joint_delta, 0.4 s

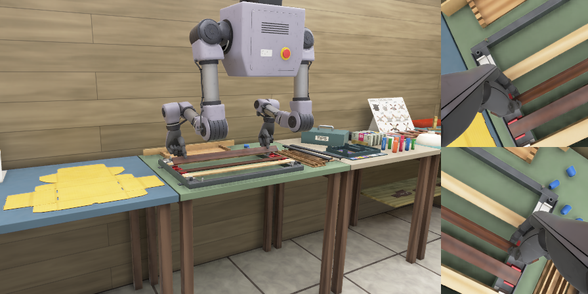R joints -12 -1 116 7 -107 8, 262 -234 75, -64 17 -75, 76 0 -65, 0, tips 15 38 123, 21 54 125, 5 44 63, -12 42 56, -28 39 51. L joints -12 -2 116 6 -107 7, 265 228 75, -64 -17 -75, -76 0 65, 0, tips 15 -38 124, 21 -54 125, 5 -45 63, -12 -42 55, -28 -40 51. Torso joints 731. Base. Camera -1124 770 462, 86 -45 -22, -46 -89 0

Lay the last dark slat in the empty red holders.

R498501473502530495500t504527487i498474485m500500500r500499501l500500501 L498505474505528497500t504471487i498529483m500500500r500500501l500501501 B500500500
